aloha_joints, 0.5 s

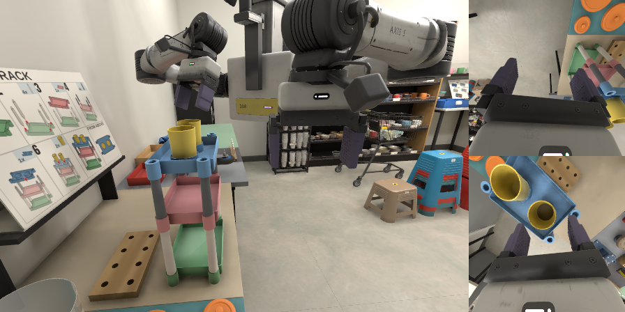R joints 101 6 -82 91 76 -97 86, 531 71 1232, 43 -2 -90, -6 -100 0, 68. L joints 102 50 -96 76 97 -95 55, 606 383 1172, 0 0 -100, 48 -88 0, 94. Torso joints 403. Base. Camera 908 463 1280, -77 -55 -33, -57 82 -4
[1.782, 0.865, -1.680, 1.328, 1.692, -1.654, 0.956, 1.00, 1.761, 0.109, -1.440, 1.596, 1.320, -1.702, 1.506, 0.72, 0.403, 0.000, 0.000, 0.000]

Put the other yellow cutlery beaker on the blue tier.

[1.784, 0.864, -1.679, 1.326, 1.692, -1.656, 0.955, 1.00, 1.765, 0.249, -1.372, 1.973, 1.398, -1.702, 1.507, 1.00, 0.402, 0.000, 0.000, 0.000]
